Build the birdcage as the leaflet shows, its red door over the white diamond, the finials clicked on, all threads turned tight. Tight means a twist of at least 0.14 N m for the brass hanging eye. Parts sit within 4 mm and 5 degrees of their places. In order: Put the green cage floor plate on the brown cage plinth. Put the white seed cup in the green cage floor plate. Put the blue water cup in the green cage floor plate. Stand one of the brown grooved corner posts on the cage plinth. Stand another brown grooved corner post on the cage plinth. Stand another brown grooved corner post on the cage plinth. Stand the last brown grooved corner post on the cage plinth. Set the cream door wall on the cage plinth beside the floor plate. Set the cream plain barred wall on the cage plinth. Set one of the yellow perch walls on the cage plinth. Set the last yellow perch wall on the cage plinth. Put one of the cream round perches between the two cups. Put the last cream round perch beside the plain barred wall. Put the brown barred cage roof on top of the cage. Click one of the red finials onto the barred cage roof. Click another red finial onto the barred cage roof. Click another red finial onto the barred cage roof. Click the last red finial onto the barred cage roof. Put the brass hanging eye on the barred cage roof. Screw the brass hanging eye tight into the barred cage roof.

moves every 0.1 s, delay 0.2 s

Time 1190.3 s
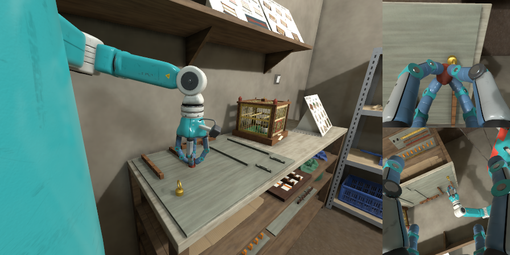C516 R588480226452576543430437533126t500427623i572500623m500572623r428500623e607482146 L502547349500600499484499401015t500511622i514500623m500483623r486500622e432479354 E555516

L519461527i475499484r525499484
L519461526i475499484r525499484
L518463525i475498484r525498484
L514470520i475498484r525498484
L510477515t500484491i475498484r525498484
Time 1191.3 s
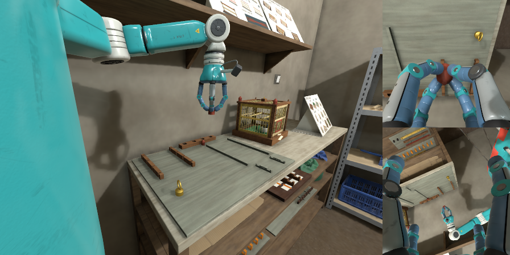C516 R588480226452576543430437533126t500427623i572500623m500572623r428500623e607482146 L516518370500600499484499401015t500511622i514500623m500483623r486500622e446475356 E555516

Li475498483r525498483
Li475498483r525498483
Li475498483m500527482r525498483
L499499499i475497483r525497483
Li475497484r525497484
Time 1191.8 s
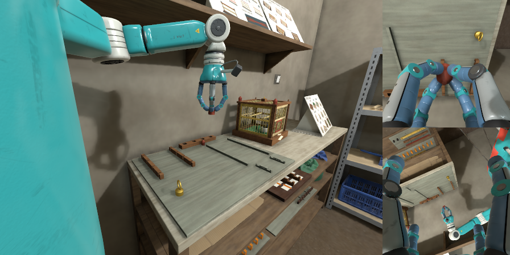C516 R588480226452576543430437533126t500427623i572500623m500572623r428500623e607482146 L516518370500600499484499401015t500511622i514500623m500483623r486500622e446475356 E555516

Li475497484r525497484
Li475497484r525497484
Li475497484r525497484 B501500500
Li475497484r525497484 B505500500
Li475497484r525497484 B512500500
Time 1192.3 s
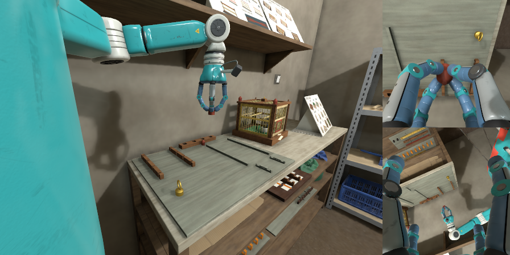C516 R588480226452576543430437533126t500427623i572500623m500572623r428500623e607482146 L516518370500600499484499401015t500511622i514500623m500483622r486500622e446475356 E555516

Li475497484r525497484 B519500500
Li475497484r525497484 B525500501
Li475497484r525497484 B531500501
Li475497484m499527483r525497484 B537500501
Li475497484m499527483r525497484 B542500502
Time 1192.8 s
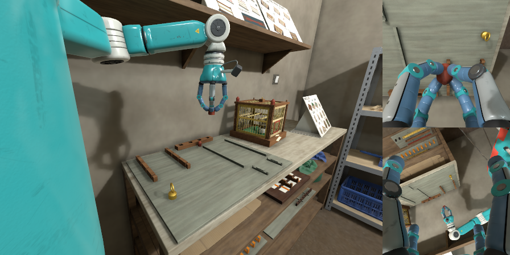C516 R588480226452576543430437533126t500427623i572500623m500572623r428500623e609482147 L516518370500600499484499401015t500511622i514500623m500483622r486500622e448475357 E555516

Li475497484r525497484 B548500502
Li475497483r525497483 B553500502
Li475497483r525497483 B558500502
Lt500485491i475496484r525496484 B562501503
Li475496484r525496484 B564501502
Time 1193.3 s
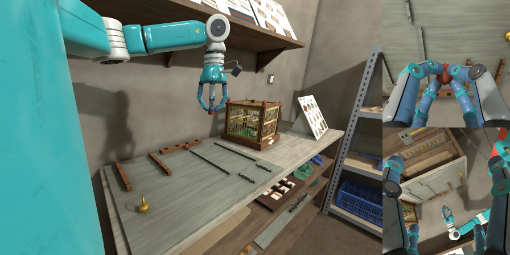C516 R588480226452576543430437533126t500427623i572500623m500572623r428500623e610482148 L516518370500600499484499401015t500511622i514500623m500483622r486500622e449475358 E555516

Li475496483m499527482r525496483 B567501500
L498498499i475496483r525496483 B570501499
Li475496483m499527482r525496483 B571500499
Li475496484r525496484 B572500499
Li475496484m499527483r525496484 B572500499
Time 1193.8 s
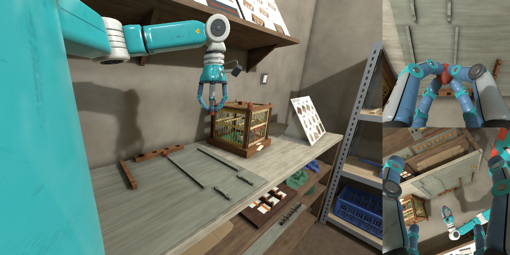C516 R588480226452576543430437533126t500427623i572500623m500572623r428500623e611482148 L516518370500600499484499401015t500511622i514500623m500483622r486500622e449475358 E555516

Li475496483m499527482r525496483 B573500500
Li475496483m499527482r525496483 B572500501
Li475496483m499527482r525496483 B570500501
Li475496483m499527482r525496483 B568501502
Li475496483m499527482r525496483 B565501502
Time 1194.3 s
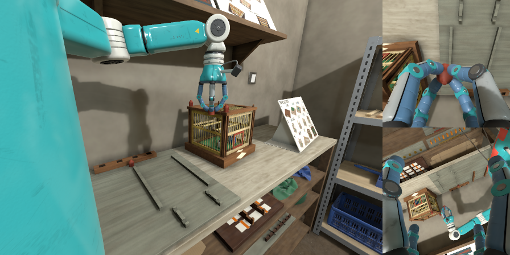C516 R588480226452576543430437533126t500427623i572500623m500572623r428500623e610482148 L516518370500600499484499401015t500511622i514500623m500483622r486500622e449475358 E555516

Li475496483m499527482r525496483 B562501500
Li475496483m499527482r525496483 B558501499
Li475496483m499527482r525496483 B554501499
Li475496483m499527482r525496483 B550501499
Li475496483m499527482r525496483 B544500498
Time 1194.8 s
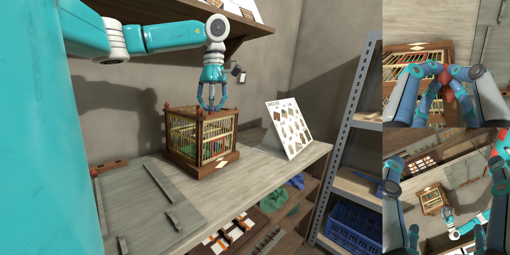C516 R588480226452576543430437533126t500427623i572500623m500572623r428500623e610482147 L516518370500600499484499401015t500511622i514500623m500483622r486500622e448475357 E555516

Li475496483m499527482r525496483 B538500498
Li475496483m499527482r525496483 B533500498
Li475496483m499527482r525496483 B527500498
Li475496483m499527482r525496483 B521500498
Li475496483m499527482r525496483 B514500498
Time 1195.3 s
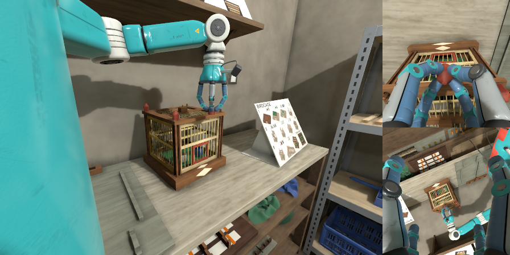C516 R588480226452576543430437533126t500427623i572500623m500572623r428500623e608482146 L516518370500600499484499401015t500511622i514500623m500483622r486500622e447475356 E555516

Li475496483m499527482r525496483 B507500498
Li475496483m499527482r525496483
Lt500486492i475496484m499527482r525496483
Li475496484m499527482r525496483
Li475496484m499527482r525496483
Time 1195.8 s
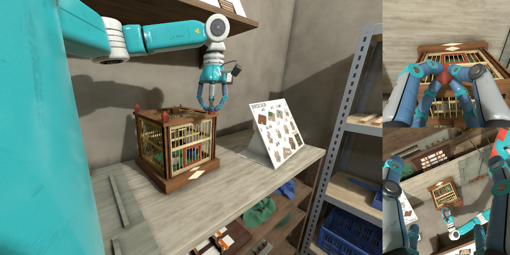C516 R588480226452576543430437533126t500427623i572500623m500572623r428500623e607482145 L516518370500600499484499401015t500511622i514500623m500483622r486500622e445474356 E555516

Li475496484m499527482r525496483
Li475495484m499527482r525496483
Li475495484m499527482r525496483
Li475495484m499527482r525496483
Li475495484m499527482r525495483
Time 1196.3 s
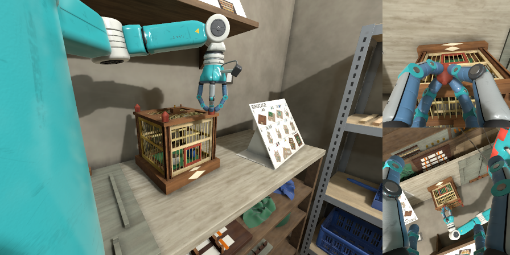C516 R588480226452576543430437533126t500427623i572500623m500572623r428500623e607482146 L516518370500600499484499401015t500511623i514500623m500483622r486500622e446475356 E555516

Li475495484m499527482r525495483
L501498505i475495484m499527482r525495483
L504497514500501499500i475495484m499527482r525495483
L508496524501501499500i476495484m499527482r525495483
L510496533501501499500i476495484m499527482r525495483
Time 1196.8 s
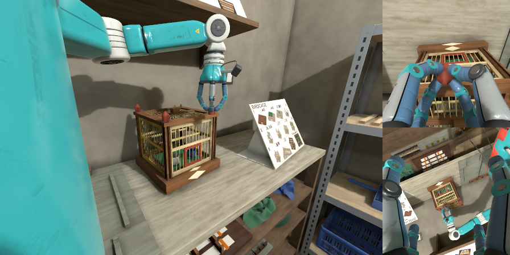C516 R588480226452576543430437533126t500427623i572500623m500572623r428500623e607482146 L516518371500600499484499401015t500511623i514500623m500483622r486500622e446475356 E555516

L509496537501501499500i476495484m499527482r525495483
L506497536i475495484m499527482r525495483
L503498532i476495484m499527482r525495483
L503498525i476495484m499527482r525495483
L502497516i476495484m499527482r525495483
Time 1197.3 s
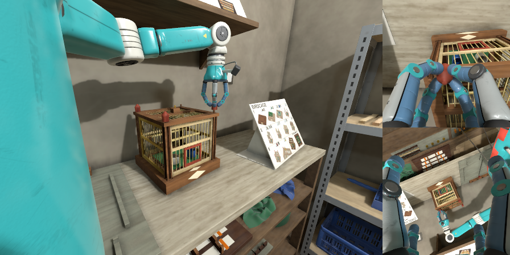C516 R588480226452576543430437533126t500427623i572500623m500572623r428500623e607482146 L521517390501600500482500402015t500511623i514500623m500483622r486500622e459475356 E555516

Li476495484m499527482r525495483
L499498501i476495484m499527482r525495483
Li476495484m499527482r525495483
Li476495484m499527482r525495483
Li476495484m499527482r525495483
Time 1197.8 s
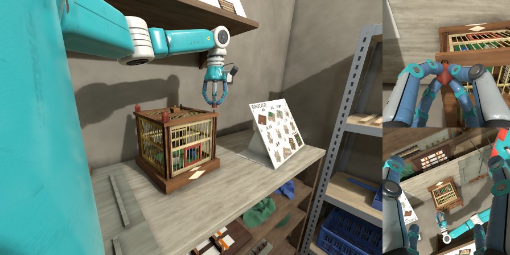C516 R588480226452576543430437533126t500427623i572500623m500572623r428500623e607482146 L522517396501600500482501402015t500511623i514500623m500483622r486500622e462475355 E555516

Li476495484m499527482r525495483
L500498500i476495484m499527482r525495483
Li476495484m499527482r525495483
Li476495484m499527482r525495483
Li476495484m499527482r525495483
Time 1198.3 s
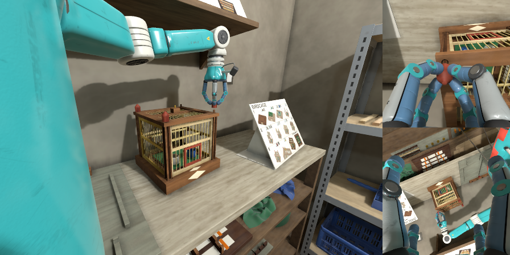C516 R588480226452576543430437533126t500427623i572500623m500572623r428500623e607482146 L522517396501600501483501402015t500511623i514500623m500483622r486500622e462475355 E555516

Li476495484m499527482r525495483
Lt500487492i476495484m499527482r525495483
L499501499499500500500i476495483m499527482r525495482
L499503499i476495484m499528482r525495483
L499504500i476495484m499527482r525495483
